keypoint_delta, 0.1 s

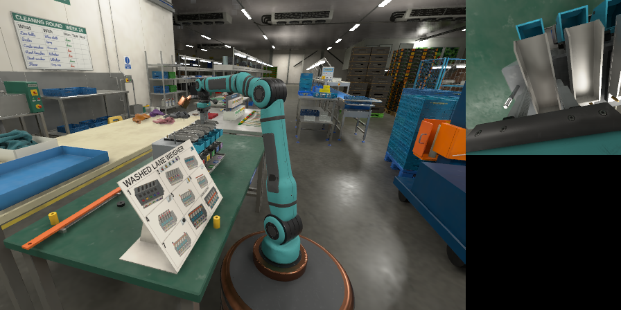R -177 292 1410, 0 100 0, -26 0 -96, 49. Base. Camera 531, 1 34 94, 100 -2 0

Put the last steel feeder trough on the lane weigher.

R501508500497501491503501510 B500500500
